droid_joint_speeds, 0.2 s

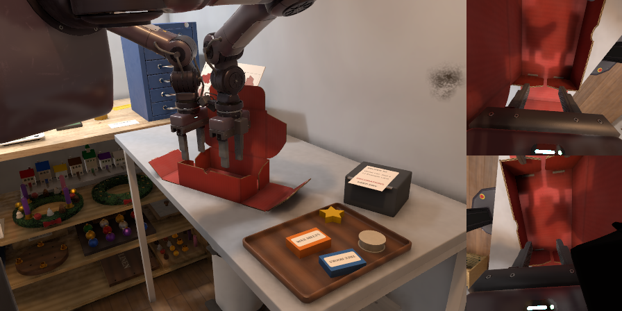R joints 91 12 -115 80 -65 5 71, 501 -43 90, 1 0 -100, 100 -3 1, 49. L joints 92 20 -119 81 -61 5 62, 520 110 77, 2 0 -100, -100 0 -2, 59. Torso joints 870. Base. Camera -201 -569 441, 75 56 -36, 58 -81 -5

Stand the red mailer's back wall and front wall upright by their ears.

[0.10, 0.72, 0.11, 0.59, -0.11, -0.16, 0.88, 0.85, -0.02, -0.02, 0.00, -0.02, 0.00, -0.01, 0.00, 0.45, 0.009, 0.001, -0.001, -0.01]
